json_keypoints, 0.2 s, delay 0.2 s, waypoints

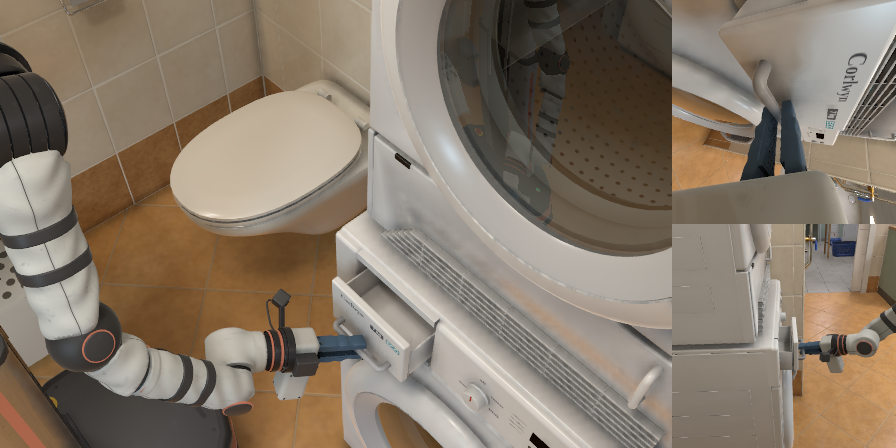R 365 -382 746, 86 -41 -31, 34 0 94, 10. Camera -31 -830 1776, 40 49 -77, 76 -65 -2
{"arm": {"points": [262.2, -332.3, 784.0, 359.6, -381.5, 732.0, 370.1, -381.6, 760.5]}}

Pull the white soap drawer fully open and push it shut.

{"arm": {"points": [225.8, -333.8, 785.2, 325.5, -382.2, 738.1, 332.3, -382.3, 756.9]}}
